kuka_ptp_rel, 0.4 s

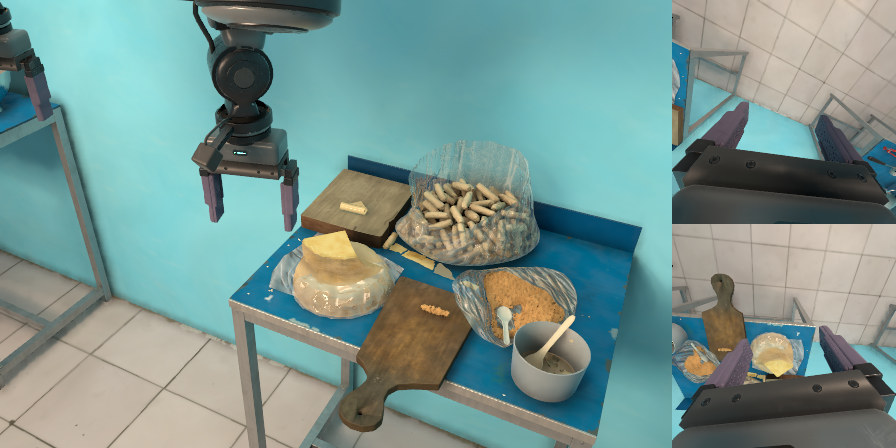R joints 71 77 -93 106 -71 -10 117, 380 -448 1002, 0 0 -100, 0 100 0, 94. L joints 27 -13 -27 86 5 -115 25, 512 -9 1060, 0 0 -100, 0 100 0, 94. Torso joints 578. Base. Camera -278 -703 1470, 80 17 -57, 21 -98 0

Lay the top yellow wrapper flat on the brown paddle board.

R: PTP_REL {A1 -0.10, A2 -0.03, A3 -0.05, A4 0.18, A5 0.10, A6 -0.05, A7 0.18}
L: PTP_REL {A1 -0.15, A2 0.14, A3 0.00, A4 0.25, A5 -0.03, A6 -0.12, A7 -0.03}
SET_base({forward 38.2, left -70.7, turn_left 6.52})
